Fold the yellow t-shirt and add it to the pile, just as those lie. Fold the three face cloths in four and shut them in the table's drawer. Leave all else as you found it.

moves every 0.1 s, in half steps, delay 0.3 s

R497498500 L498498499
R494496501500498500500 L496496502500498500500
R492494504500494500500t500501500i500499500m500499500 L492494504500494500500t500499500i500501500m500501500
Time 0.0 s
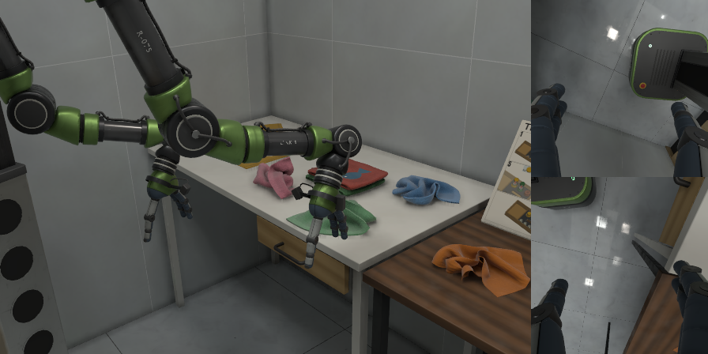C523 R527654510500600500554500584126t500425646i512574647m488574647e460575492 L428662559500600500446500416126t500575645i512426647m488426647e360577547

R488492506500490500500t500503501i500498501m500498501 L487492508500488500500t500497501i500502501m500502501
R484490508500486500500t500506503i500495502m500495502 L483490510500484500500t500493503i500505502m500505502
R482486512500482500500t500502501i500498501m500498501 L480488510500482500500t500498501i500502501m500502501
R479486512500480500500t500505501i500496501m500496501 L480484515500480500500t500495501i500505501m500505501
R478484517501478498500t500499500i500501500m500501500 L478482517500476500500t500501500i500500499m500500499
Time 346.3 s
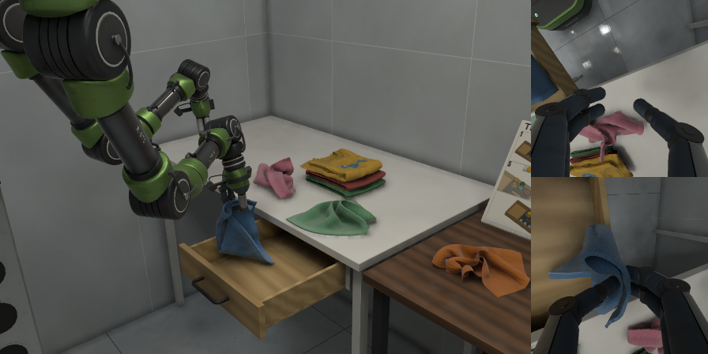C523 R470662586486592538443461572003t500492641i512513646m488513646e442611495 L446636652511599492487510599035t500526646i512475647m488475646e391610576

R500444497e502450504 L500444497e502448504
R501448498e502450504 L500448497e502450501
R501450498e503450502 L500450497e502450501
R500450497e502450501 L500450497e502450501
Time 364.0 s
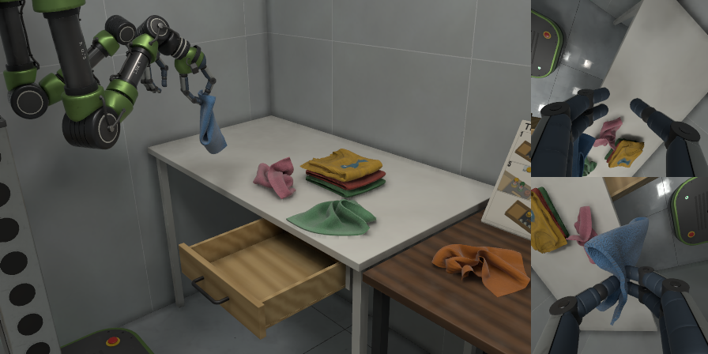C523 R449596631520597516410525465002t500493642i512512646m488512646e394589546 L405598690519597518547475585026t500522645i512479647m488479647e322590626

B545524500
B550526500
B553528501
B555530501
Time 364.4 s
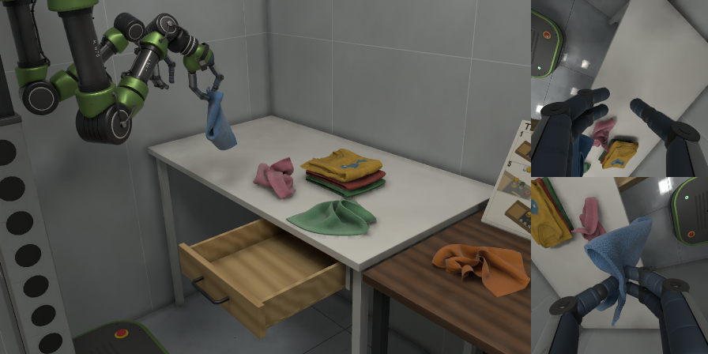C523 R454595642520597516410525465002t500493642i512512646m488512646e400589559 L411598702519597518547475585026t500522645i512479647m488479647e327590638

B557530500
B556529500
B553528500
B550526500
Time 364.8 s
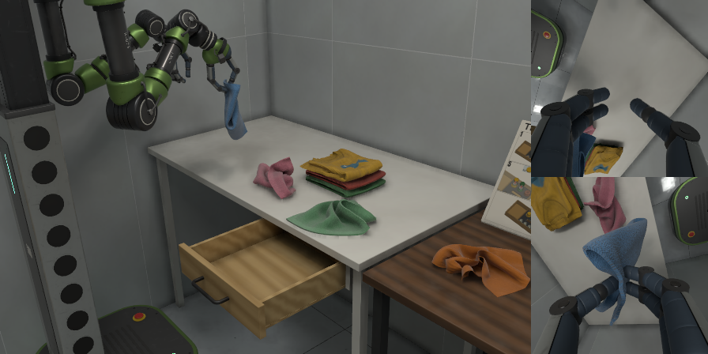C523 R465596667520597516410524465002t500493642i512512646m488512646e411589583 L421598727519597518547475585026t500522645i512479647m488479647e338590662

B545523500
B537520501
B529516501
B521511500
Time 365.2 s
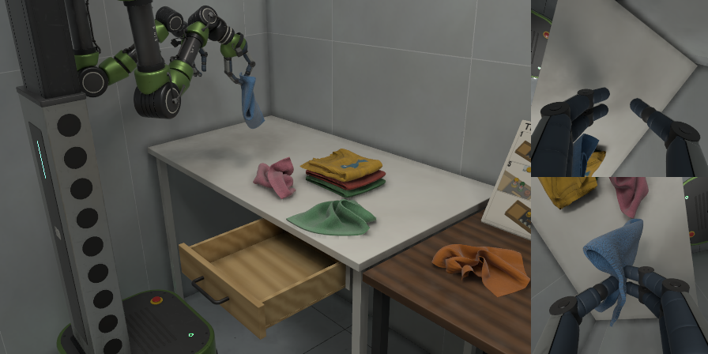C523 R477596693520597515410524465002t500493642i512512646m488512646e422589608 L433598752519597517547476585026t500522645i512479647m488479647e349590687

B512506500
hold
hold
B500500500
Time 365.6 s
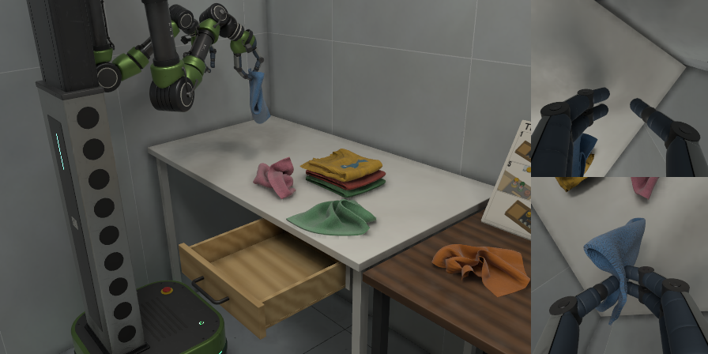C523 R483596707520597515410524464002t500493642i512512646m488512646e428589621 L438598766519597517547476585026t500522645i512479647m488479647e355590700

hold
hold
hold
hold
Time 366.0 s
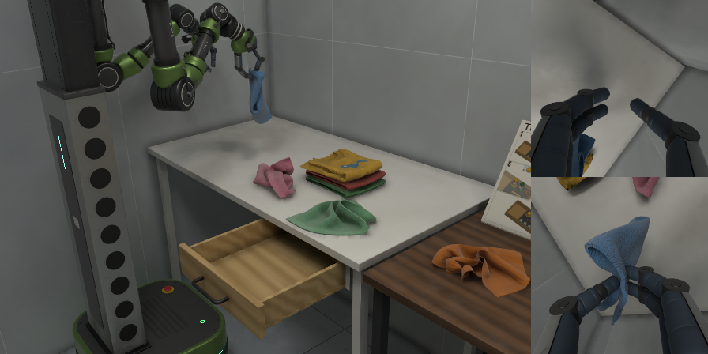C523 R483595707520597516410525465002t500493642i512512646m488512646e429589623 L438598766519597518547475585026t500522645i512479647m488479647e355590702

hold
hold
hold
hold
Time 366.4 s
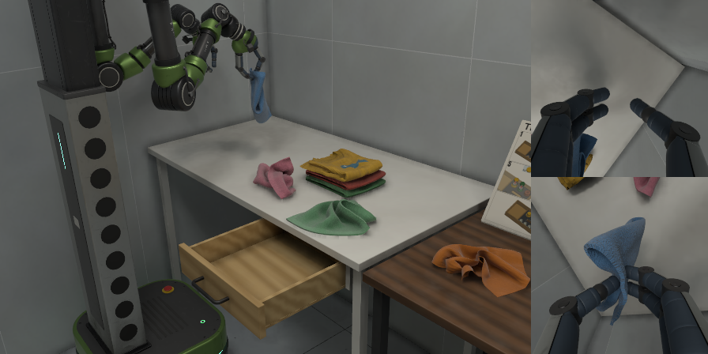C523 R483596708520597515410524464002t500493642i512512646m488512646e429589623 L439598767519597518547476585026t500522645i512479647m488479647e356590702

hold
hold
hold
hold
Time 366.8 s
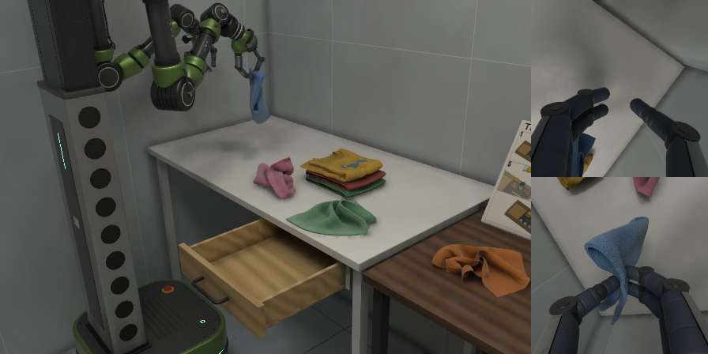C523 R483596707520597516410524464002t500493642i512512646m488512646e429589623 L439598767519597518547475585026t500522645i512479647m488479647e356590702

hold
R500498500
R507498513 L500502500
R519500528 L503504500
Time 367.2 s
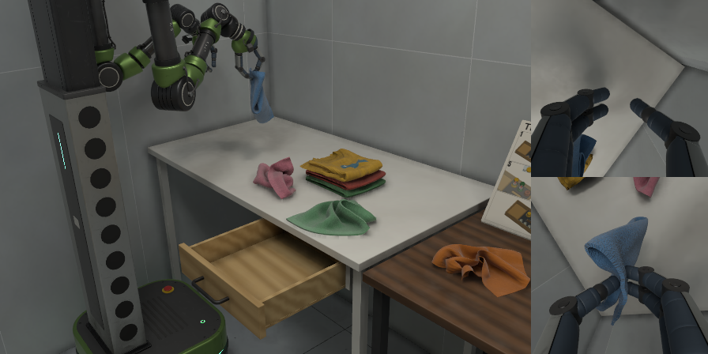C523 R483596708520597516410524464002t500493642i512512646m488512646e429589623 L439598767519597518547475585026t500522645i512479647m488479647e356590702

R531502545 L504506501500498500500
R538504555 L506508502
R543506565 L506510502499498502500
R546510571 L509512502499498502500
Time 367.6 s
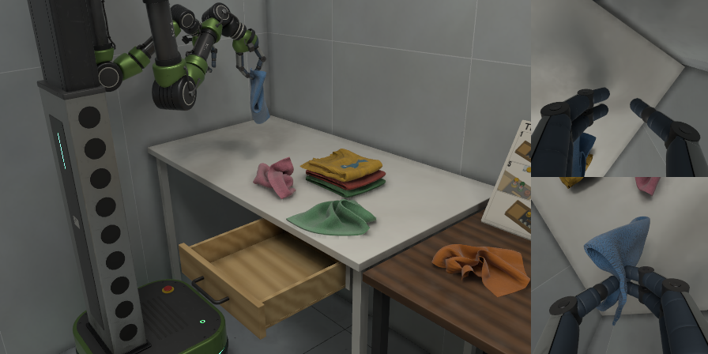C523 R484596710520597516410524464002t500493642i512512646m488512646e430589625 L439598767519597518547475585026t500522645i512479647m488479647e356590702

R549516574 L509514502497498500500
R549522574 L510516503497496500500
R542530566 L512518504
R532540556 L515518504499496502500
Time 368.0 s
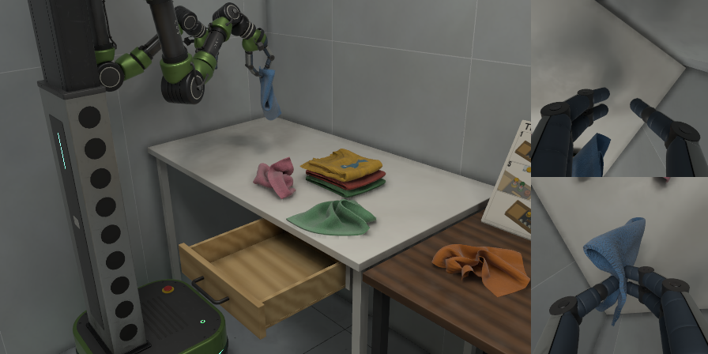C523 R492597721520597515410524464002t500493642i512512646m488512646e435587636 L441600767518597517546476586026t500522645i512479647m488479647e357590703

R519556540504500495500 L515518504
R509570525503500492500 L513520503499496502500
R500588513505498491500 L512520504497496500500
R492598504506498489500 L512518504
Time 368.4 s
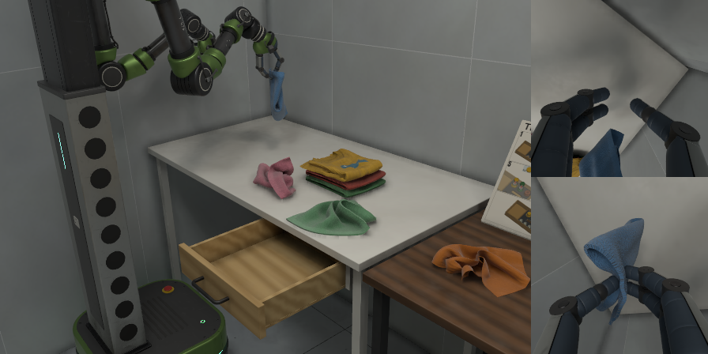C523 R500603734520597515410524464002t500493642i512512646m488512646e440584646 L443604769517597516544478587026t500522645i512479647m488479647e358590704

R475598490506500489500 L513518505497496500500
R457592477504500488500 L515520504
R441584462505500487500 L515520504499496502500
R433580453505498487500 L513520503499496502500
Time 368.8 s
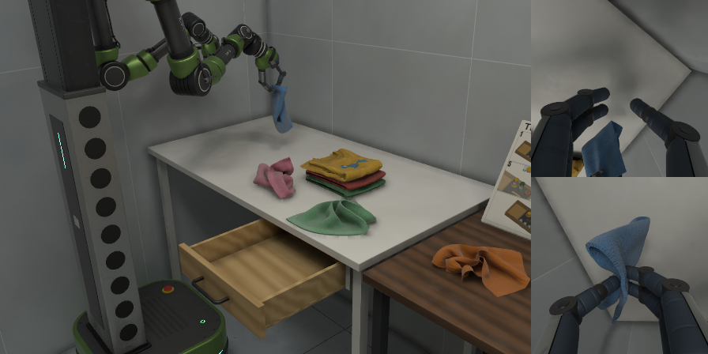C523 R502618738524595517411529465002t500492642i512512646m488512646e438585644 L446608770516598515543479588026t500522645i512479647m488479647e360590705

R431576448505498487500 L512518504
R432572447506500489500 L512518504499496502500
R434570445505500491500 L513520505
R434566445505500491500 L515520504497496500500
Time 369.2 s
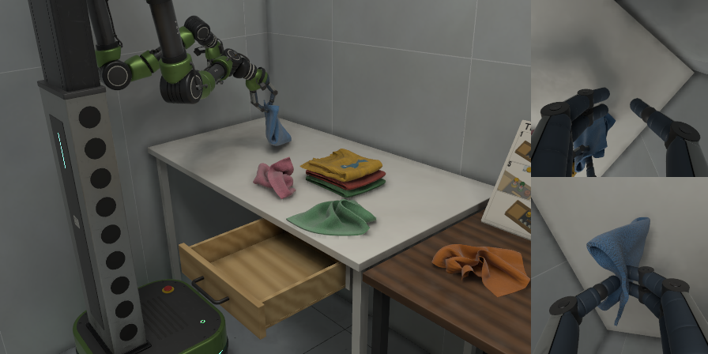C523 R492634733532593520414537466002t500492642i512512646m488512646e432588633 L448612771515598514541481589026t500522645i512479647m488479647e363590706

R431564446503500490500 L515520504
R428558443503500490500 L515518504497496500500
R430552443503500492500 L513518505
R433546443502500494500 L512518504499496502500
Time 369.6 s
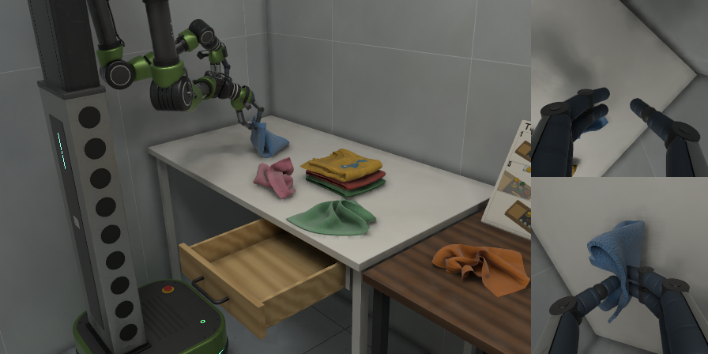C523 R481647723538590523416544467002t500492642i512512645m488512646e427590621 L451616772513598514539482590026t500522645i512479647m488479647e365589707

R438540446502500494500 L510516503
R444532451 L510514503500496500500
R452528455501500496500 L509512502
R458520462 L508510503499498502500
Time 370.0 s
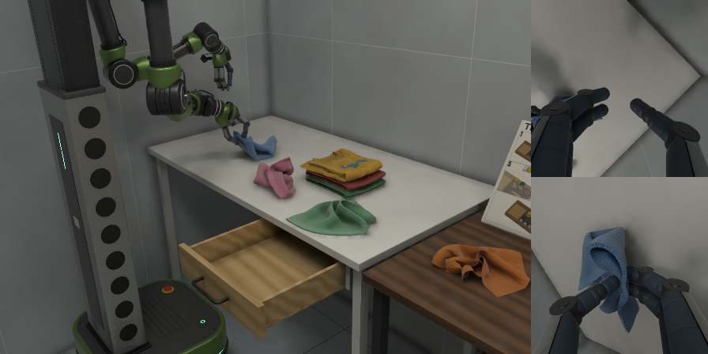C523 R468657713543587525419549468002t500492642i512512645m488512646e426590612 L454619773513598512537484591026t500522645i512479647m488479647e367589709

R466516468i500484493 L506508502
R473512476501500498500 L504506501
R484508485
R492502491
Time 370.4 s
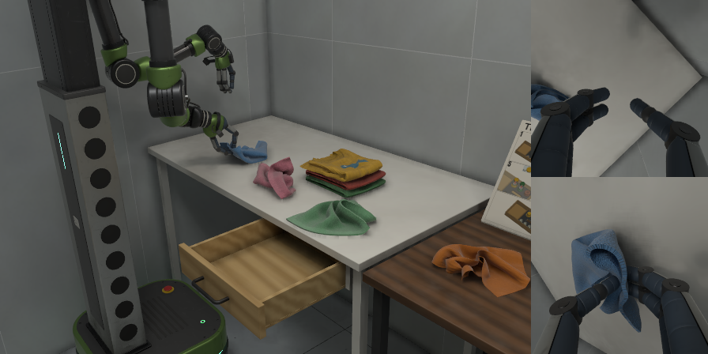C523 R459662705546585526420552469002t500492642i512511645m488511646e427589607 L456622774512599512535484592026t500522645i512479647m488479647e369589709

hold
hold
hold
hold
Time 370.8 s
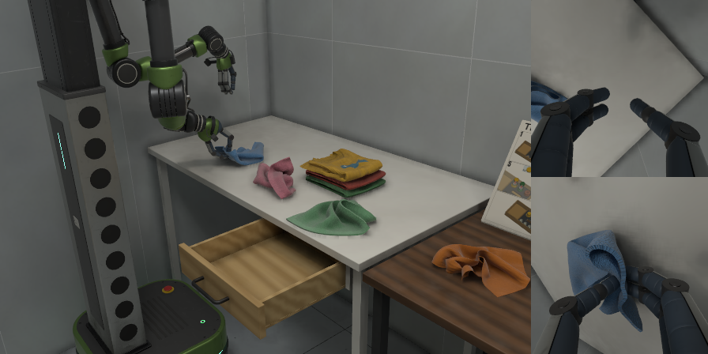C523 R456664702546585526421553469002t500492642i512511645m488511646e428589605 L456623774511599512535485592026t500522645i512479647m488479647e370589710

hold
R497500500
hold
R497500500
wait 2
R495504493
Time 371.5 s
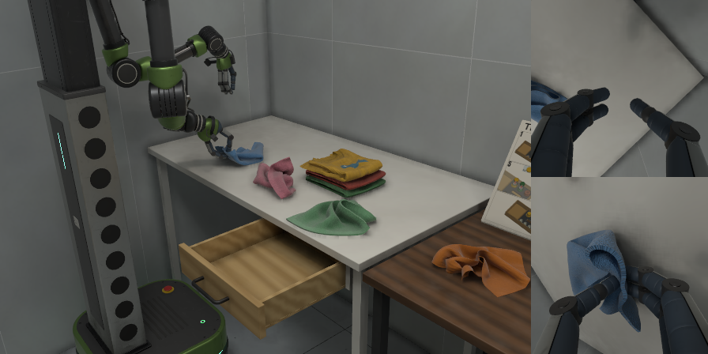C523 R455664702546585526421552469002t500492642i512511645m488511646e428589605 L456623774511599512535485592026t500522645i512479647m488479647e370589710

R490512490
R488516486
R489516489
R490510490t500511495i500489495m500489495
R492506494t500499500i500499499m500499499
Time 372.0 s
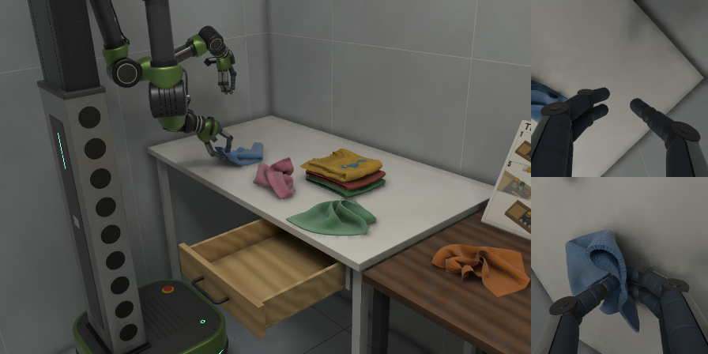C523 R455665701546585526421552469002t500492642i512511645m488511646e428589605 L456623774511599512535485592026t500522645i512479647m488479647e370589710

R494502495t500490503i500506501m500506501
R495502496t500489503i500506501m500506501
Rt500486503i500510501m500509501
R496502499t500493501i500505501m500505500
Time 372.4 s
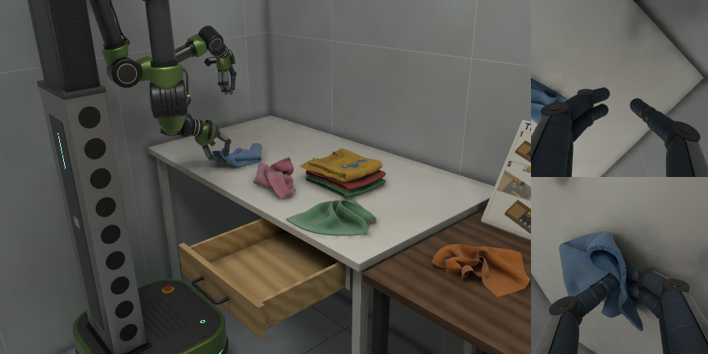C523 R453667700546585526421553469004t500491643i512512645m488512646e429589605 L456623774511599512535485592026t500522645i512479647m488479647e370589710

R494500498t500494500i500506500m500506500
R492500497 L497500498498498499500
R486494486i500503500m500503500 L495504491498494499500
R479486476t500498500i500502500m500502500 L492508478497490500500
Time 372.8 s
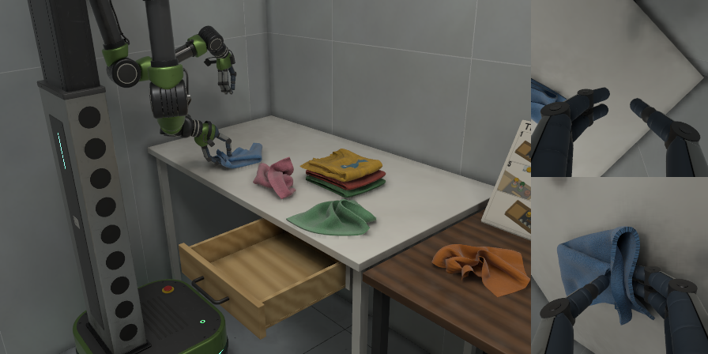C523 R452668699546585526421552469026t500478646i512520647m488520647e429589605 L456623774511599512535485592026t500522645i512479647m488479647e370589710

R474474465 L489514466496484499500
R479464458499500502500t500500499 L486520453493480499500
R499450456497506510500t500501500 L482526442492474501500
R523438454495512519500m500499500 L479530436489470501500
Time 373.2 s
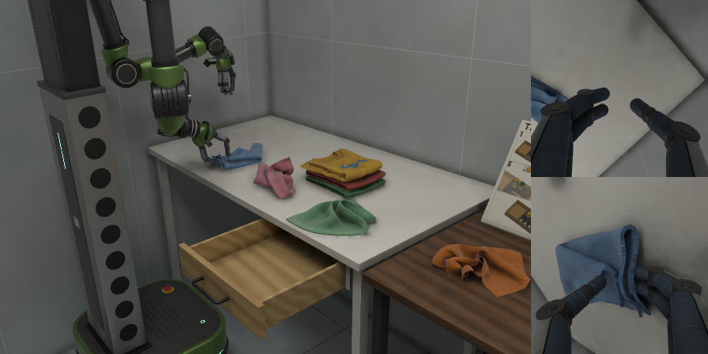C523 R450667697546585526421552469032t500475646i512524647m488524647e430589604 L456624773511599511532486594026t500522645i512479647m488479647e369589709

R543430452493516525500t500504499i500497499m500496499 L477532431489468501500
R555426446492516527500t500500501i500499500m500499500 L477534429489468501500
R560428446490516525500t500503499i500497499m500497499 L477532429489468501500
R562434450493516522500t500500501i500499500m500499500 L476532430489468501500
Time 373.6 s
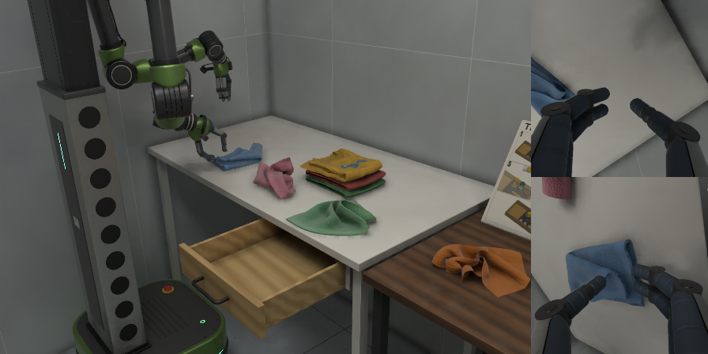C523 R449659690542588523417547471032t500475645i512524647m488525647e432587594 L453628763510599508518491598026t500522645i512479647m488479647e366589707

R566442458495514519500t500503499i500498500m500498500 L476532430489468501500
R573448468496512515500t500500501i500499501m500500501 L476534430489468501500
R581452477497510513500t500503499i500498500m500498500 L476534430487468500500
R588456488499508512500t500499500i500501500m500500501 L477534431487468500500
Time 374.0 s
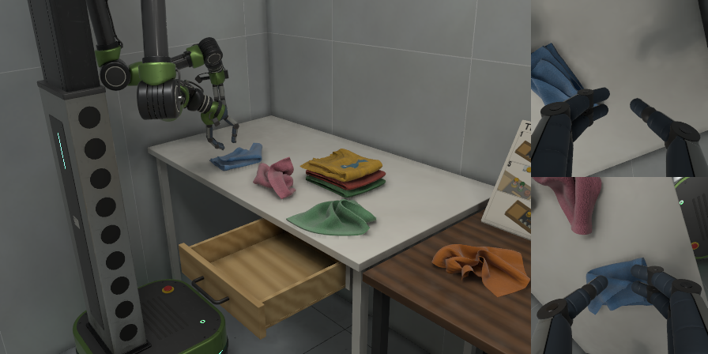C523 R460646680528595515408531477028t500477645i512522646m488522646e426584583 L449634750508600503498497600026t500522645i512479647m488479647e363590705

R589462494497508510500t500500501i500499500m500499500 L480530438489470501500
R584470500498508509500t500500501 L482526445490474503500
R569478503498506506500 L483520456492480501500
R552484502498504506500 L488514467494486501500
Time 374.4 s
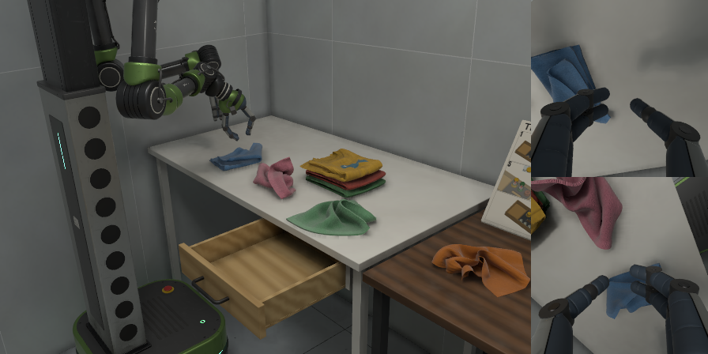C523 R474638675519597511404521483025t500479645i512521646m488521647e414584586 L445641737508600497477504597026t500522645i512479647m488479647e360590704

R527490501 L492508481496492499500
hold
hold
R498500499
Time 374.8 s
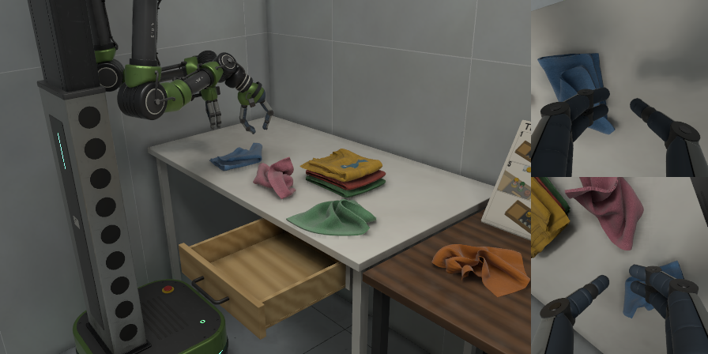C523 R487633676514599509402515487025t500479646i512520646m488521647e413587597 L442645729508599494464509593026t500522645i512479647m488479647e359590703

L498498499
L500498500
L510500503498498499500
L523500510496498499500
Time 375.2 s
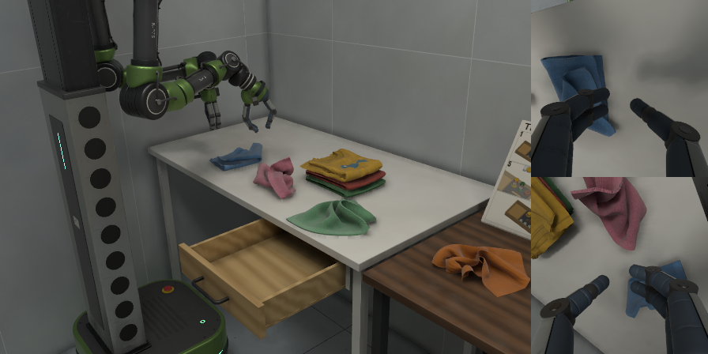C523 R489633676514599509402515487025t500479646i512520646m488521647e414587599 L442645728508599493462510592026t500522645i512479647m488479647e358590703

L538500517492496497500
L550502524491496495500t500501500i500499500m500499500
L562506528488494493500
L568510530486492492500
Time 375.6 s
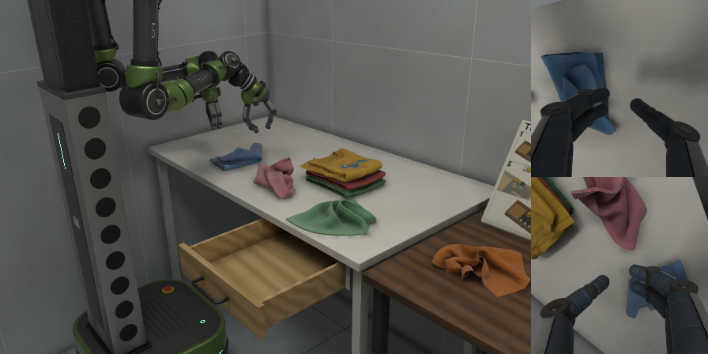C523 R489633676514599509402515487025t500479646i512520646m488521647e414587599 L444645728509599492462511592026t500522645i512479647m488479647e360590704

L568514530485492490500i500499500
L566518529485492490500t500501500i500499500m500499500
L560522524485492490500
L555524520483492492500t500501500i500499500
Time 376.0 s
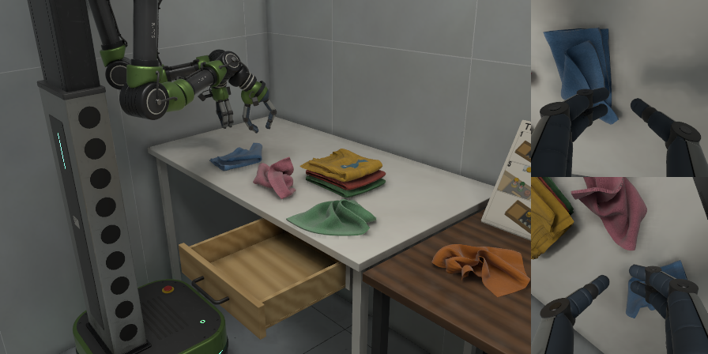C523 R489633676514599509402515487025t500479646i512520646m488521647e414587599 L454647733513598485459519589027t500523645i512479647m488478647e371589706

L550526517483492492500
L546528513485492490500t500501500i500499500m500499500
L538532510485492490500i500499500
L532534505486492492500
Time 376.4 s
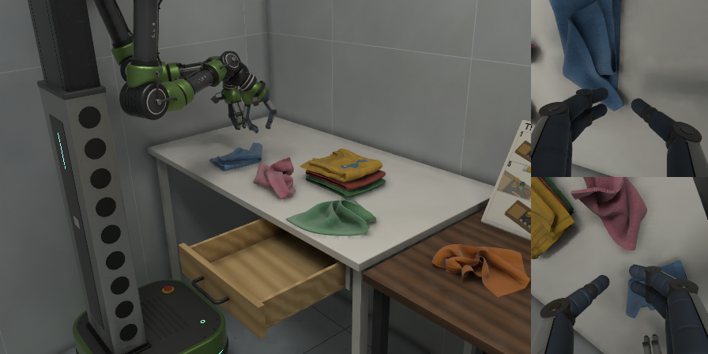C523 R489633676514599509402515487025t500479646i512520646m488521647e414587599 L466651738519595475456530585029t500524646i512478647m488477647e381586711

L527544501489494494500
L524552499495498496500
L519552495
L513544493
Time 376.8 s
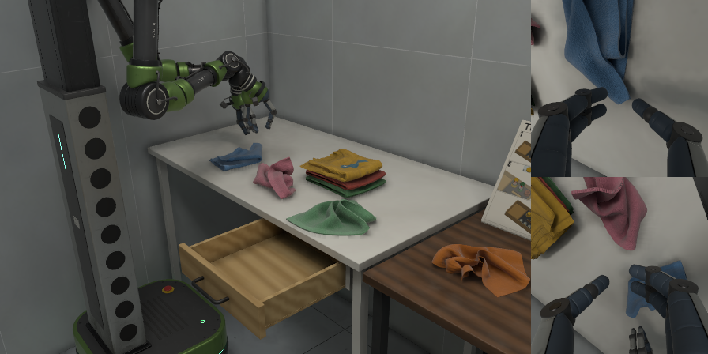C523 R489633676514599509402515487025t500479646i512520646m488521647e414587599 L474657739525591467454541579031t500525646i512477647m488477647e389584714

L509532492
L503522492
L501510496
hold
